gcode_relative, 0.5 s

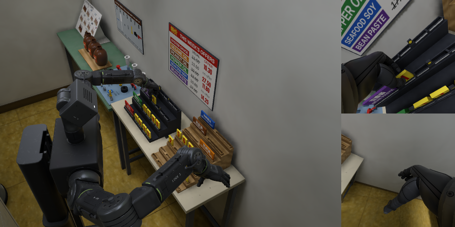R 528 -226 406, 0 0 -100, 100 0 0, 81, tips 13 -10 103, 18 89 104, 3 90 105, -11 90 102, -24 88 86. L 428 600 170, 0 1 -100, -93 -36 0, 10, tips 13 -23 105, 13 -56 105, 5 -37 62, -8 -34 55, -18 -33 50. Base. Camera 251 -849 1344, 14 73 -67, 98 -19 0

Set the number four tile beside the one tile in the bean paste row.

T2 G91 G1 X19.2 Y-84.7 Z17.1 A0.0 B0.0 C0.0 S10.2
